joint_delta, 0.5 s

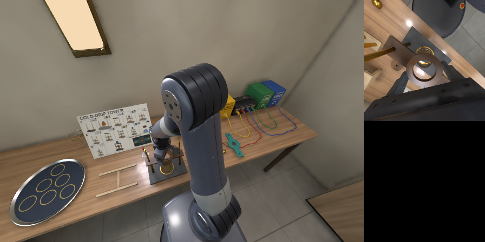R joints -20 28 113 -1 39 -36, 372 109 164, 0 -1 -100, -83 56 0, 87. Torso joints 536. Base. Camera 18 129 803, 66 -22 -72, -31 -95 0

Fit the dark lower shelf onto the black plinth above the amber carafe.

R499503501499497496514 B500500500
